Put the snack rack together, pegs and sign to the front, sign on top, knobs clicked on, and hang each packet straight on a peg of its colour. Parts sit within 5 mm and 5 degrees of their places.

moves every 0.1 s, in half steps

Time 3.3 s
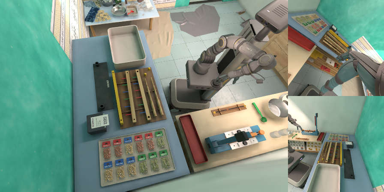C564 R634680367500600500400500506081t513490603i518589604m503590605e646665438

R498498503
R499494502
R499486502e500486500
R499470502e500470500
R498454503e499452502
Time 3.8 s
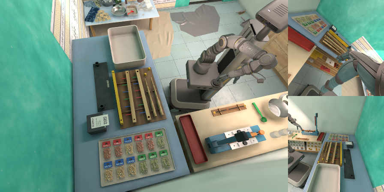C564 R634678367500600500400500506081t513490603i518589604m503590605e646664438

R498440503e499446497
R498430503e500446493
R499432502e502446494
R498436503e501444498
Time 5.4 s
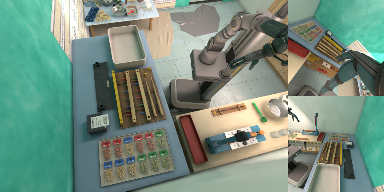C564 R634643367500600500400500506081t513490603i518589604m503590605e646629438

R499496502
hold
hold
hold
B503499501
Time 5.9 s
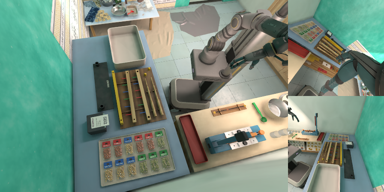C564 R634643367500600500400500506081t513490603i518589604m503590605e646628438

B510496505
B520491510
B530487516
B540483521
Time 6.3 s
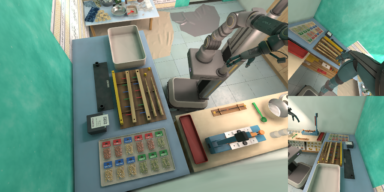C564 R629643370500600500400500503081t513490603i518589604m503590605e640628441

B548480525
B555477528
B561475531
B565473533
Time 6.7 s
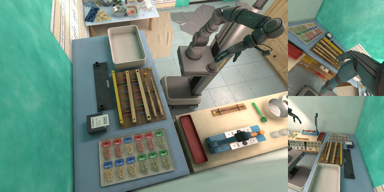C564 R613643379500600500400500495081t513490603i518589604m503590605e620628450

B566472534
B566473534
B565474533
B562475531
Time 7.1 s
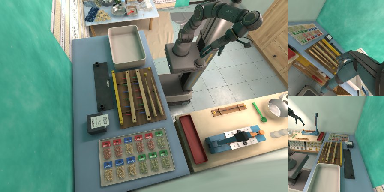C564 R595643387500600500401500485081t513490603i518589604m503590605e595628458

B556476529
B550479526
B542482521
B533486517
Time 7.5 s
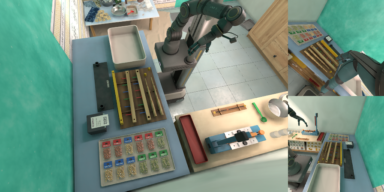C564 R580643392500600500402500478081t513490603i518589604m503590605e574628463

B523490512
B513494507
hold
hold
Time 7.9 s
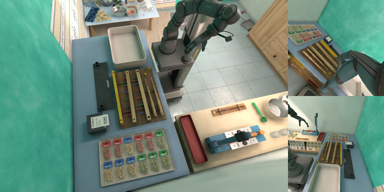C564 R577643393500600500403500477081t513490603i518589604m503590605e568628464

hold
hold
hold
R491510499t500505501i500495501m500494500
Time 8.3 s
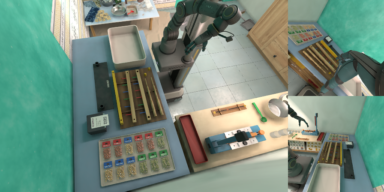C564 R577643393500600500403500477081t513490603i518589604m503589605e568628464

R486524493497500501500t500511501i500489501m500489500
R472552484496500502500t500511501i500488501m500488500
R464576475493500503500t500512500i500489500m500488500
R454596469493500503500t500511500i500489500m500488500
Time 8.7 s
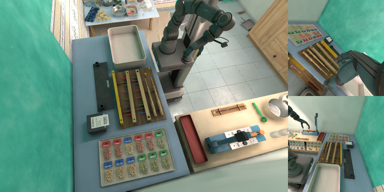C564 R574652390499600498403498477058t513504605i518574606m503574605e567628467

R449608465493500503500t500512500i500490500m500488500
R445614463493500503500t500512500i500489500m500488500
R444616462492500502500t500503500i500498500m500499500
R445616460491500503500t501516497i500489498m500495499
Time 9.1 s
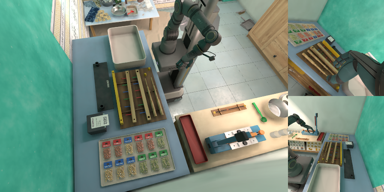C564 R565670383497600494403496477037t513515605i518564606m503565605e565627468

R447616461491498503500t500502500i500496500m500497500
R447616461491498503500t500501500i500498500m500499500
R445616460491498503500t501514497i500490498m500494499
R444616462491500503500t500499500i500501500m500499500
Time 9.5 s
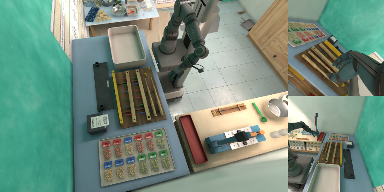C564 R557689376495599490403493477019t513525603i518555604m503559605e564628465

R447616461
R447616461493500503500
R447616461492500504500
R447618461491498503500
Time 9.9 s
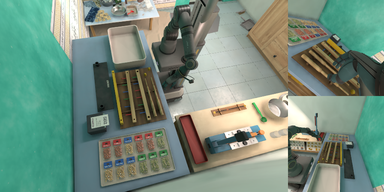C564 R549708369493599486403490477029t513519604i518560605m503560605e563631456

R447616461491498503500
R448612462491498503500
R450604466
R460582473493500503500
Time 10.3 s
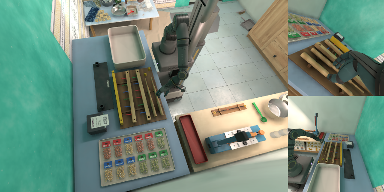C564 R541726363491598482404487477029t513518604i518560605m503560605e562638445

R472558481
R485532490
R491514496497500501500
hold
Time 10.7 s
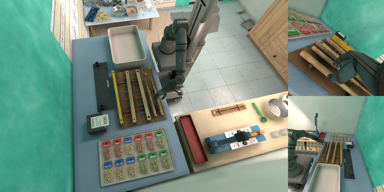C564 R538732361491598480404486477029t513518604i518560605m503560605e561642441

hold
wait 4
R499496502
hold
hold
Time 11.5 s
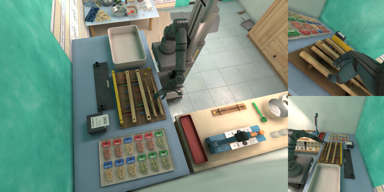C564 R538731361491597480404486477029t513518604i518560605m503560605e561642441

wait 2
R497508501
R497518498
R496532495
R496540495
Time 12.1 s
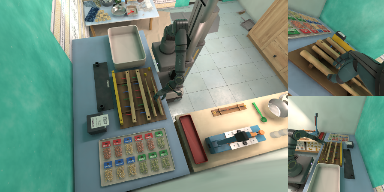C564 R538734360491597480404486477029t513518604i518560605m503560605e561643439

R496538495
R495530497
R497516498
hold
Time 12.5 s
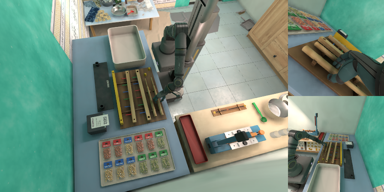C564 R537739359491598480404486477029t513518604i518560605m503560605e562646436

hold
R499500502t500502500i500497500m500497500
Rt500504500i500495500m500495500
Ri500495500m500495500
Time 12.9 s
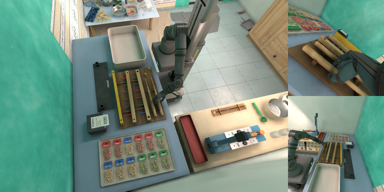C564 R537740359491597480404486477023t513521604i518557605m503557605e562646436

Rt500504500i500495500m500495500
Rt500503500i500495500m500495500
Rt500503500i500495500m500495500
Rt500499500i500499500m500499500
Rt500505499i500496499m500499499
Rt501511497i500493497m500497498
Rt501514496i499490497m500495498
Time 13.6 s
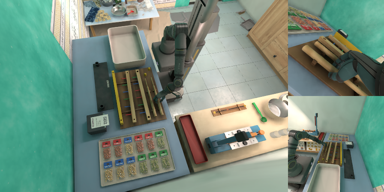C564 R537740359491597480404486477016t513524604i518553606m503553605e562646436

Ri499490497m500495498
Rt501513496m500494498
Ri500489496
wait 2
R499486502
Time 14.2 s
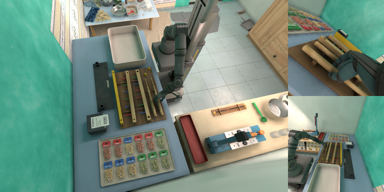C564 R537740359491597480404486477015t513525604i518552605m503552605e562646436

R499472502
R495448504502498501500
R486430507505496503500
R462420520510488510500
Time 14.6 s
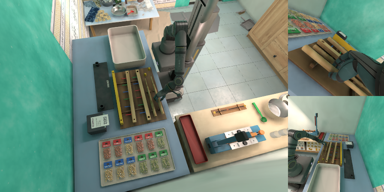C564 R537733359490598480404486476015t513524604i518552605m503552605e561643439

R439418533517480514500
R415422546525472520500
R401426553529468525500
R394430556531466526500
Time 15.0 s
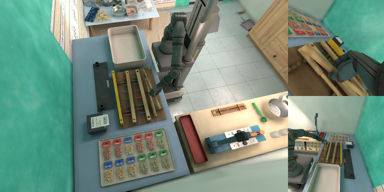C564 R525721366483598490410480462015t513524604i518552605m503552605e558636448

R393432558532464527500
R392432560532464527500
R392432560532464527500
R391430561532464527500
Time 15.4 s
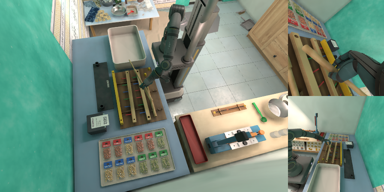C564 R507710375469595502423476441015t513524604i518552605m503552605e555631458

R392432560532464527500
R391434561532462527500
R392438562532462527500
R391446564530460527500
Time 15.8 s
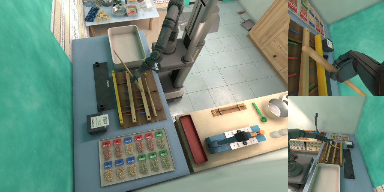C564 R490699385454588510441478423015t513524604i518552605m503552605e554628466

R392452567530458527500
R391462568527456528500t502514496i499491497
R392470570525454527500
R393480572523452527500
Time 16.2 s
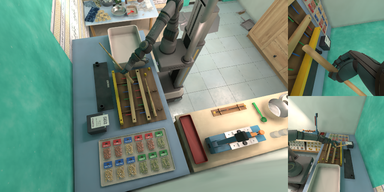C564 R472692395438578510464484408015t513524604i518552605m503552605e552627472

R392488574523452527500
R391498576520450528500
R389506577518446527500
R388514579516444526500
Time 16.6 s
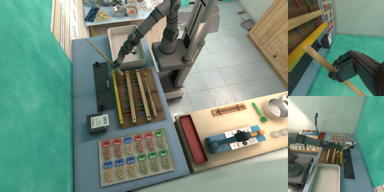C564 R454691406426567500493492401015t513524604i518552605m503552605e548627472

R389522582516442526500
R389532584515440525500
R388538586515438525500
R388542586513436523500
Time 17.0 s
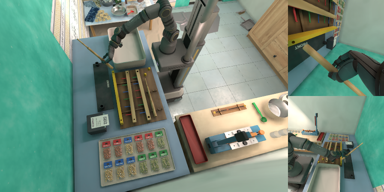C564 R435695418420557480526502403015t514524604i518552605m503552605e534633468

R388544586513436523500
R389546584513436523500
R393546582511438522500t500514495m501496498
R411548570509448518500
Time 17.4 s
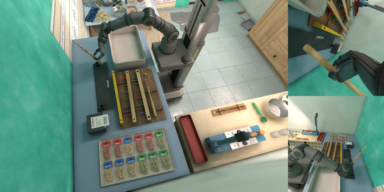C564 R417702431425549456557514419015t513524604i518552605m503552605e511650470

R431550555507460514500
R460544533505474511500
R480534515
R492520504
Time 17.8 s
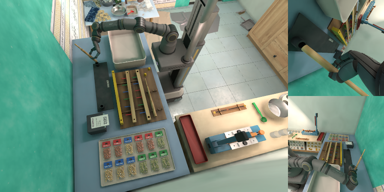C564 R409709437431547444570521431015t513524604i518552605m504552605e499669477

R497510501
hold
hold
hold
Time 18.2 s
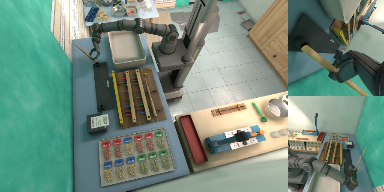C564 R408711437431546444570521432015t513524604i518552605m504552605e499671477

hold
hold
R503498499
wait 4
R501502503498500499500
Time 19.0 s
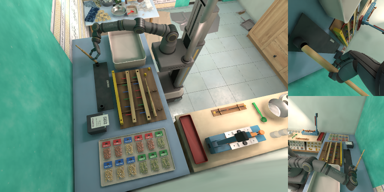C564 R409711437431546444570521432015t513524604i518552605m504552605e499670476

R502506504498502499500
R503510502497502498500t502514496
R503510499
R502508494
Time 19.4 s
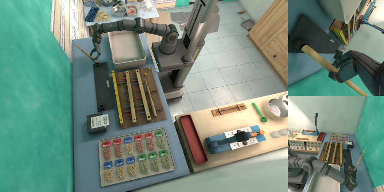C564 R409712437431546444569520431015t513524604i518552605m504552605e499670476

R498506492498502499500
R499502494496502499500
R500502500493500500500
R503500507492500502500
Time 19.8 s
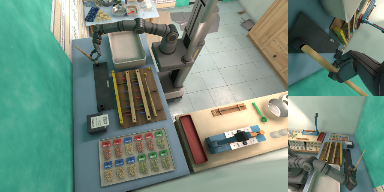C564 R409713436431545444569518430015t513524604i518552605m504552605e499670476

R503500509491500503500
R502500508
R503500507493500503500
hold
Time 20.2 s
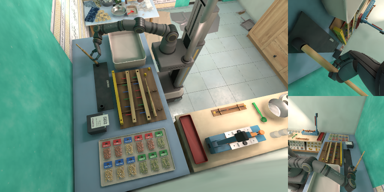C564 R409713437430542442569516429015t513524604i518552605m504552605e499670477

R501500503
R499500502498500499500
hold
hold
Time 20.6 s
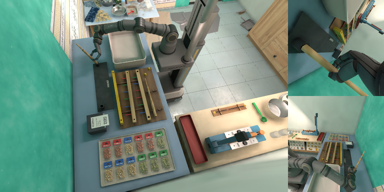C564 R409713438430541441569515429015t513524604i518552605m504552605e499670478

hold
R501498503497500501500
R502498504496500502500
R503498509491500503500
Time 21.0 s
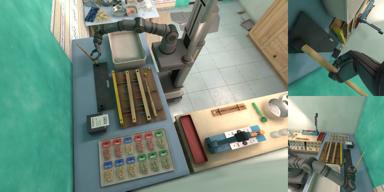C564 R409713438430540441569515429015t513524604i518552605m504552605e499670478

R504498512485500504500
R503500517482500505500
R505500518479500505500
R505500521479500505500
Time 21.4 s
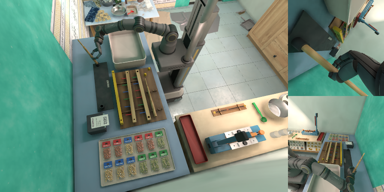C564 R410713440429532437568510428015t513524604i518552605m504552605e499670480

R504502522477500506500
R506502523476500508500
R505504525474500506500
R506508523477500506500
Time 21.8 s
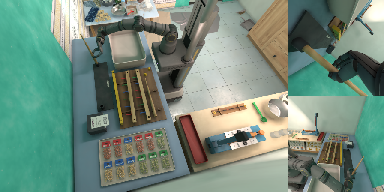C564 R410713444428521434568502427015t513524604i518552605m504552605e498671483

R506514523478500504500
R504522515
R502530511491500503500
R502530504
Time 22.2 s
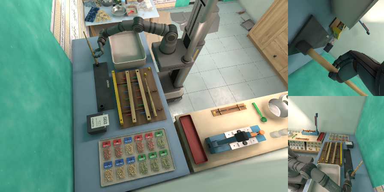C564 R411717446428514432568498427015t513524604i518552605m504552605e497675486

R501524503t502511497i499493498m500497499
R502514501t501504499i500498499m500499499
Rt500499500i500501500m500501500
R500502500t500499500i500501500m500501500
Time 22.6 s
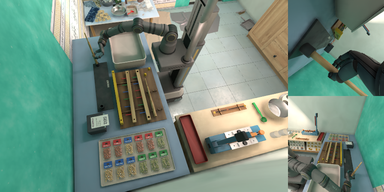C564 R411719446428514432568497427018t513523604i518553605m504553605e497677486

Rt500498500i500502500m500502500
Rt500498500i500502500m500503500
Rt500494500i500507500m500507500
Rt500495500i500507500
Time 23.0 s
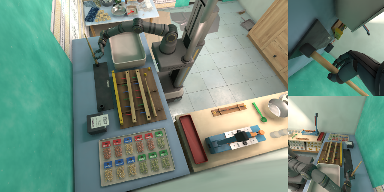C564 R411719446428514432568497427026t513519604i518558605m504558605e497678486

Rt500497500
hold
Rm499501500
hold
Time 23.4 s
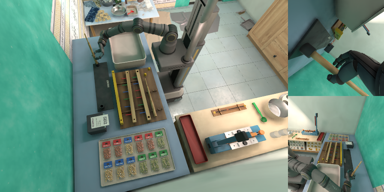C564 R411719446428514432568497427031t513517604i518561605m504561605e497678486

hold
hold
hold
hold
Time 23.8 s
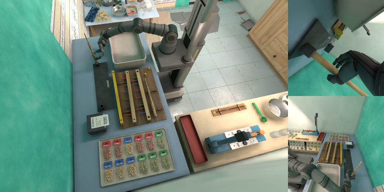C564 R411719446428514432568497427032t513517604i518561605m503561605e497678486

R507498507
R516496516
R530490527
R540482537
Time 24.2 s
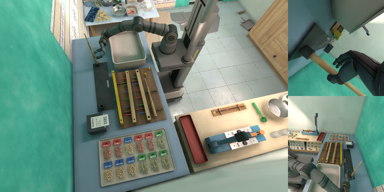C564 R414719449428514432568498427032t513517604i518561605m503561605e497675487

R540460537
R534432532
R521400519
R512378511
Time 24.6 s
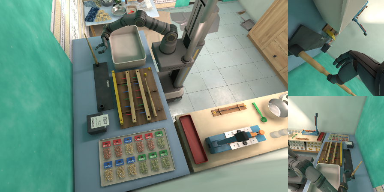C564 R419708454428514432568498427032t513517604i518561605m503561605e501664488

R505364503
R502358501
R500360500
R500368500
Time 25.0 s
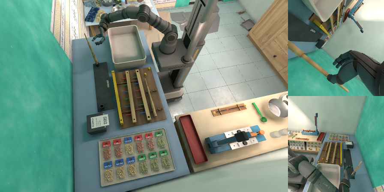C564 R419685454428514432568498427032t513517604i518561605m503561605e506654487

R500392500
R499422502
R499456502
hold
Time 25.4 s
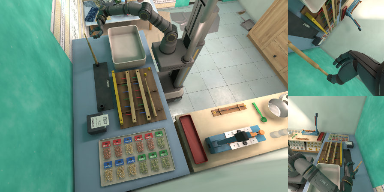C564 R419673454428514432568498427032t513517604i518561605m503561605e509650487

hold
hold
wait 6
R500496500
R500484500e501484506
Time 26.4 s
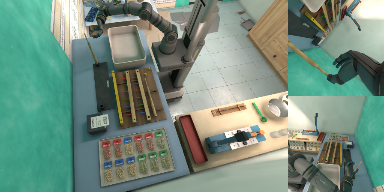C564 R419673454428514432568497427032t513517604i518561605m503561605e509650487

R500464500e501466506
R499444502e501450506
R499436502e501444503
R499436502e502442501
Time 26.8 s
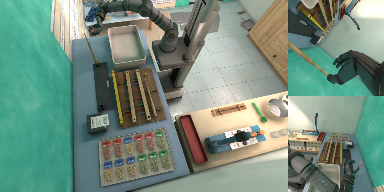C564 R419666454428514432568498427032t513517604i518561605m503561605e510644488

R500440500e500444500
R500444500e500444500
R500454500e498446499
Re497460501
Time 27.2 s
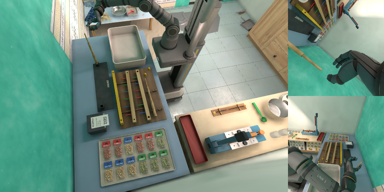C564 R419656454428514432568498427032t513517604i518561605m503561605e510635488

hold
hold
hold
hold
B500502500
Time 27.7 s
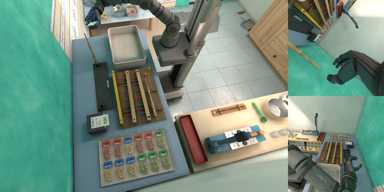C564 R419655454428514432568497427032t513517604i518561605m503561605e509632488

B500510500
B501522500
B501536500
B501547499
